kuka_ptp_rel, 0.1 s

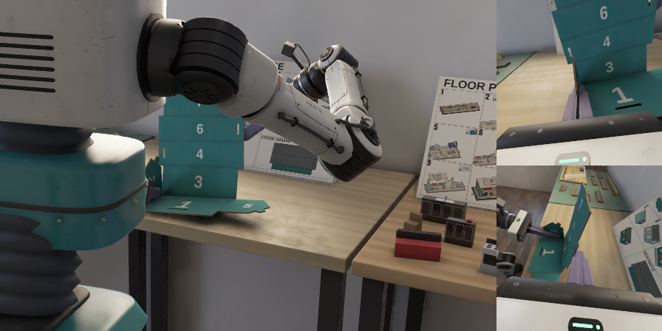R joints 50 35 -28 76 89 -82 125, 597 -172 156, 23 73 -64, 96 -29 1, 0. L joints 12 14 -52 104 -36 -53 60, 539 21 18, 92 -16 -36, -17 -99 1, 2. Torso joints 356. Base. Camera -832 -496 501, 94 21 -27, 23 -97 4

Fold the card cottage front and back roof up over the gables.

R: PTP_REL {A1 -1.22, A2 0.55, A3 0.24, A4 1.27, A5 0.80, A6 -0.69, A7 -1.36}
L: GRIP(0.4)
